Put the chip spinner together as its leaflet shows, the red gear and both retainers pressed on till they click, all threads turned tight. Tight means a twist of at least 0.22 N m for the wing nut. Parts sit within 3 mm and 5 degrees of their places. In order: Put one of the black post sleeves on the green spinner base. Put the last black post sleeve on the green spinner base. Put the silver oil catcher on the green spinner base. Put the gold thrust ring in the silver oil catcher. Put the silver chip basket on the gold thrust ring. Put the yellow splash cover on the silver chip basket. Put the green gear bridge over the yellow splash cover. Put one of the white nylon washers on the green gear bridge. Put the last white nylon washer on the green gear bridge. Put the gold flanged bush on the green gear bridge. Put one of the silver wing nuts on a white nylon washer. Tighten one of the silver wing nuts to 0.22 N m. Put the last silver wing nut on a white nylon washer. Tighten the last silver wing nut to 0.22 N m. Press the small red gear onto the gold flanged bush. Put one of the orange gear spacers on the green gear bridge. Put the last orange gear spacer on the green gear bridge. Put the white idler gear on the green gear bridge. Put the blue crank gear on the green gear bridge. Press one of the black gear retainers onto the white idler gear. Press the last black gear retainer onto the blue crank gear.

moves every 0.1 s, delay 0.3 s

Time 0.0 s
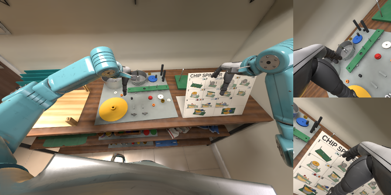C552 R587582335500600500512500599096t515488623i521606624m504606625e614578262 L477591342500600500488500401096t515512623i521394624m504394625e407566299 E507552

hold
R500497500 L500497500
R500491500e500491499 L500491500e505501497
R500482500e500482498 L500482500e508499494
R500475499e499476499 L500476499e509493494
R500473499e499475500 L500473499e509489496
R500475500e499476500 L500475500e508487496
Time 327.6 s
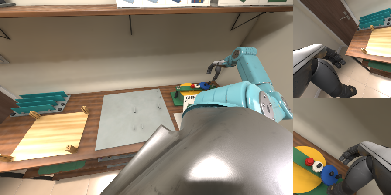C547 R615598392501600500505500600070t515505625i524589625m507589626e607569299 L363560219500600500589500455060t515491625i523416626m507415626e397553149 E451548

hold
hold
hold
hold
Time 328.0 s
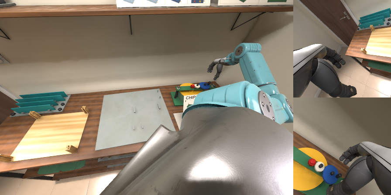C547 R614596390500600500505500600071t515504625i524589625m507589626e607569298 L363560219500600500589500455060t515491625i523416626m507415626e397553149 E451548

hold
hold
hold
hold
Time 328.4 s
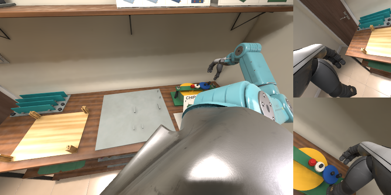C547 R614596390500600500505500600071t515504625i524589625m507589626e607569298 L363560219500600500589500455060t515491625i523416626m507415626e397553149 E451548

hold
hold
hold
hold
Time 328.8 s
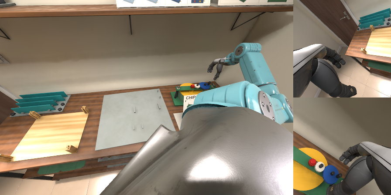C547 R614596390500600500505500600071t515504625i524589625m507589626e607569298 L363560219500600500589500455060t515491625i523416626m507415626e397553149 E451548

done
